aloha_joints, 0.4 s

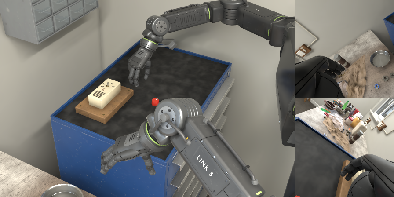R joints 84 54 -90 90 106 -52 -34, 563 -206 110, 1 0 -100, 48 88 1, 43, tips 12 12 104, 20 67 106, 5 67 105, -8 34 55, -18 33 50. L joints 74 80 -55 124 73 -80 42, 466 325 244, 0 0 -100, -100 0 0, 81, tips 13 10 103, 18 -89 104, 3 -90 105, -11 -90 102, -24 -88 86. Torso joints 837. Base. Camera 327 853 848, 15 -78 -60, -98 -21 3
[1.292, 1.401, -0.966, 2.159, 1.281, -1.390, 0.739, 1.00, 0.013, 0.010, 0.103, 0.018, -0.089, 0.104, 0.003, -0.090, 0.105, -0.011, -0.090, 0.102, -0.024, -0.088, 0.086, 1.460, 0.950, -1.569, 1.567, 1.842, -0.905, -0.585, 0.53, 0.012, 0.012, 0.104, 0.020, 0.067, 0.106, 0.005, 0.067, 0.105, -0.008, 0.034, 0.055, -0.018, 0.033, 0.050, 0.837, 0.000, 0.000, 0.000]

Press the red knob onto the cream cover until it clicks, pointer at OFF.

[1.300, 1.397, -0.961, 2.155, 1.288, -1.402, 0.736, 1.00, 0.013, 0.010, 0.103, 0.018, -0.089, 0.104, 0.003, -0.090, 0.105, -0.011, -0.090, 0.102, -0.024, -0.088, 0.086, 1.440, 0.961, -1.559, 1.533, 2.030, -1.055, -0.983, 0.53, 0.013, 0.012, 0.104, 0.020, 0.067, 0.106, 0.005, 0.067, 0.105, -0.008, 0.034, 0.056, -0.018, 0.033, 0.051, 0.833, 0.000, 0.000, 0.000]
